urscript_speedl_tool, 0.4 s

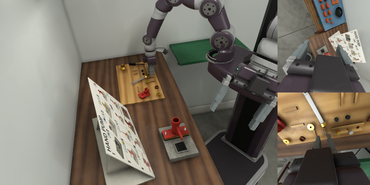R 16 753 1055, 1 100 -1, -15 2 99, 24. L 209 412 365, -43 86 -28, -86 -30 41, 94. Base. Camera 815, -5 66 75, 100 8 0

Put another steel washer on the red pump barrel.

speedl(in_tool([0.001, 0.001, 0.038, 0.00, 0.00, -0.01]), a=5) # right
rq_move(191) # right
speedl(in_tool([0.001, -0.001, 0.000, 0.00, 0.00, 0.00]), a=5) # left
rq_move(0) # left
set_base([0.000, 0.000, 0.000])
